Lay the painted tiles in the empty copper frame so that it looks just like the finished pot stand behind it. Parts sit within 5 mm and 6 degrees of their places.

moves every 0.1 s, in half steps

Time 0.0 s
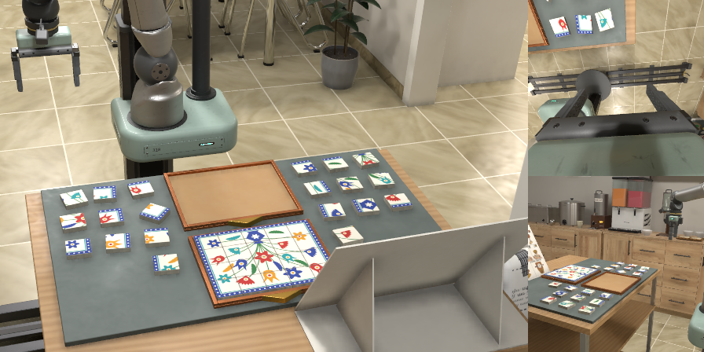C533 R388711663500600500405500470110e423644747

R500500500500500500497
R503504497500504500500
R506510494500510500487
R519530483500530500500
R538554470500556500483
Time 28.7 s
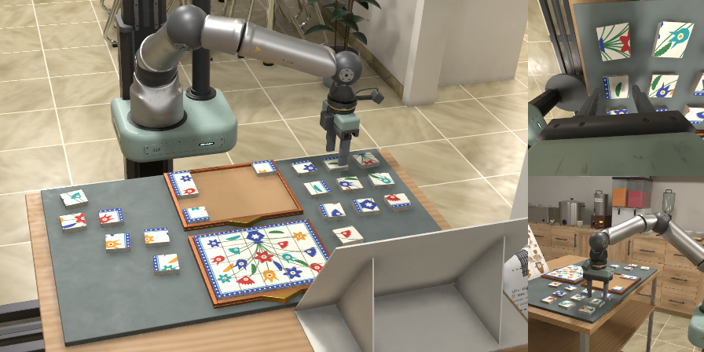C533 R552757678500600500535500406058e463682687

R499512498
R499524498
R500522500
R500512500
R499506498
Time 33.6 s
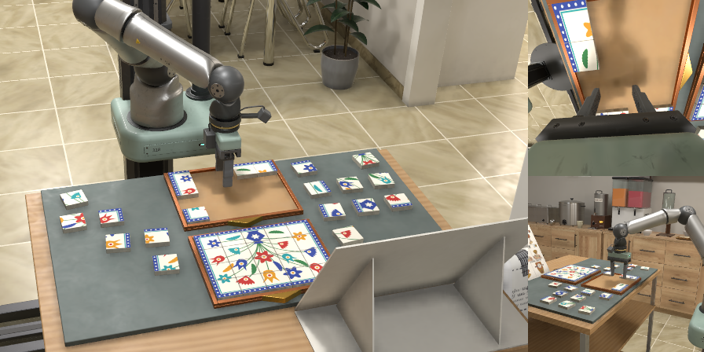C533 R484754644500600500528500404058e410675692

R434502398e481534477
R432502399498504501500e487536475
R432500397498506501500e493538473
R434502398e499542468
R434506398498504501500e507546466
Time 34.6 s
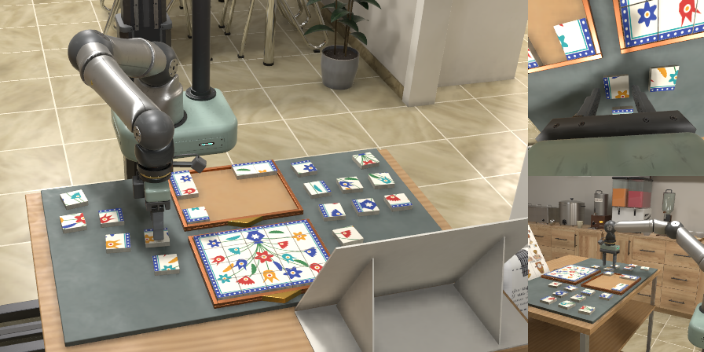C533 R454757598500600500520500402058e410695677

hold
hold
hold
R500512500
R502524499
R500524500
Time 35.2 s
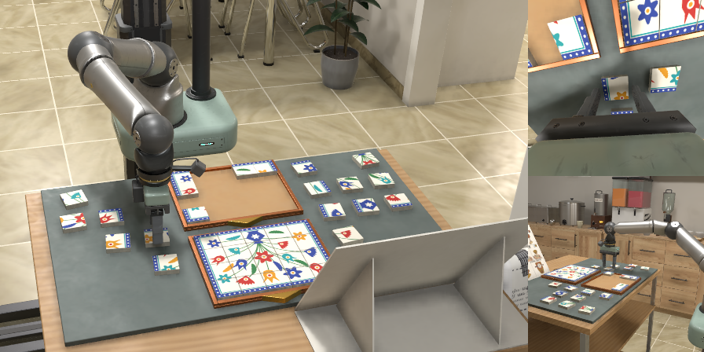C533 R453759598500600500520500402058e409696677

R501514502
hold
R500500500500500500480
hold
hold
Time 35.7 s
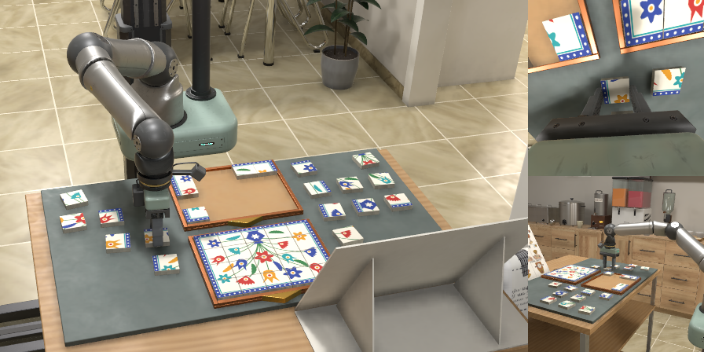C533 R453761598500600500520500402048e409697677

hold
hold
R500490500
R503478501500502500500
R512466511500508500500
R525462523500518500500
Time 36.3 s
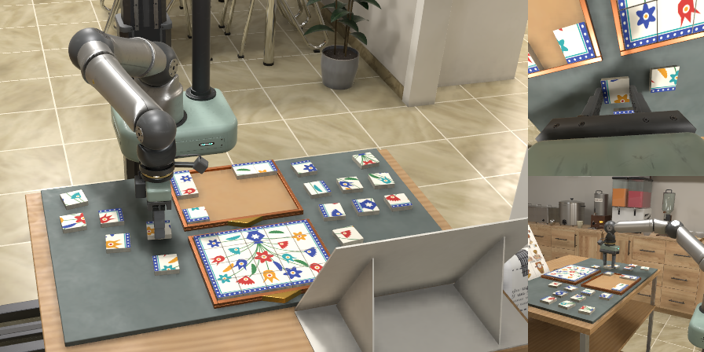C533 R455756600500600500516500401048e410694678

R548472547500534500500
R571484568502550499500e509456525
R584492583502558499500e516454526
R588498588500564500500e527450529
R591500589500566500500
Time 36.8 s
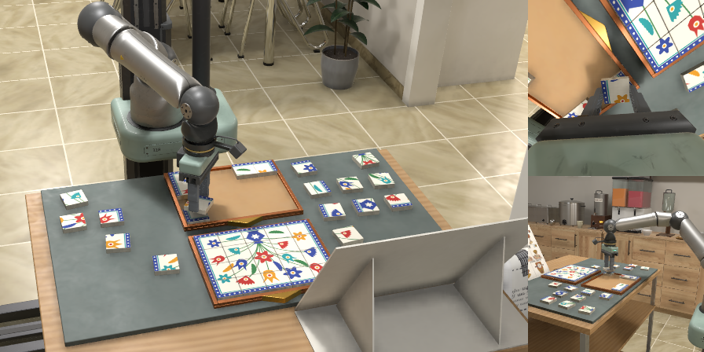C533 R476753620500600499464499407048e414681685

R591500589502566499500
R589500589502566499500
R591500589500564500500e551460529
R590504587500564500500
R587508584501564497500
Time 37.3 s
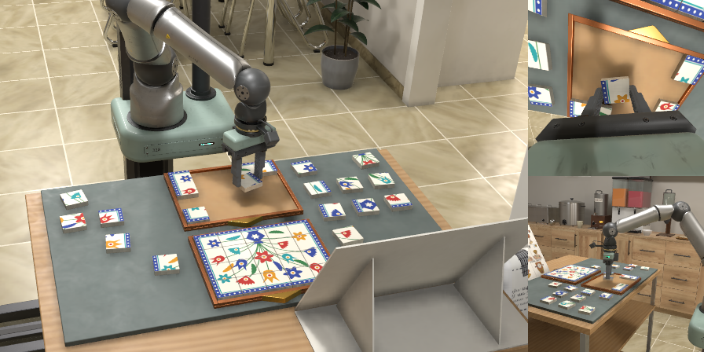C533 R502754645499600500417499445048e429669693

R575508573499554498500
R556508557500542500500
R533508533502526499500
R513506512
R503504501500502500500e498504494
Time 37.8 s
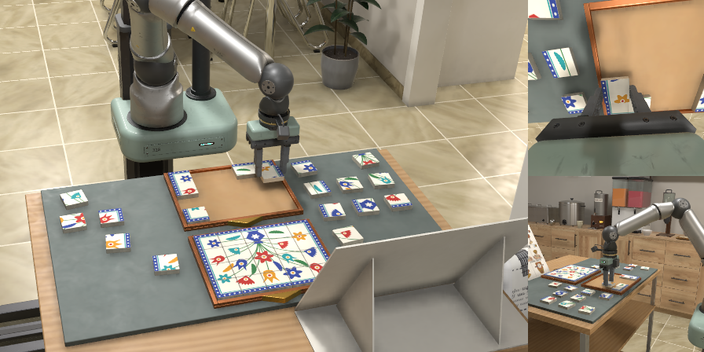C533 R512756655500600500405500469048e439665697

hold
R500500500
hold
hold
R500504500
R500508500
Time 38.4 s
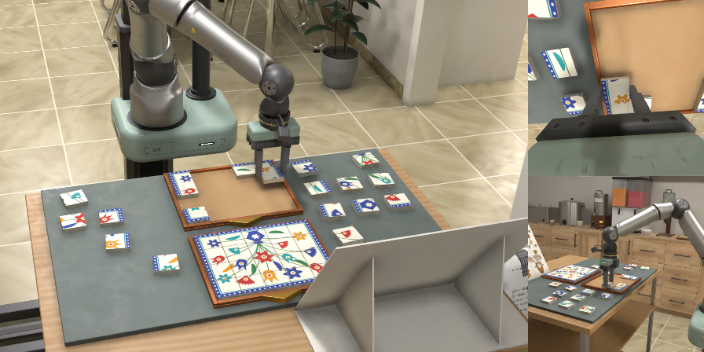C533 R512756655500600500405500470048e439666697

R500512500
R501514502
R501514504
R501510504
hold
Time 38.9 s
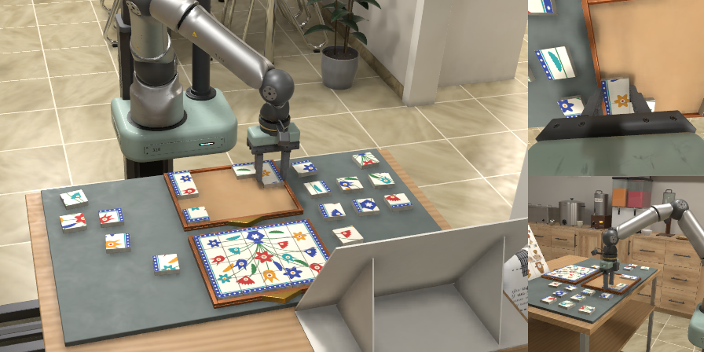C533 R513760656500600500405500469048e439666696

hold
hold
R500500500500500500510
hold
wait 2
R500496500
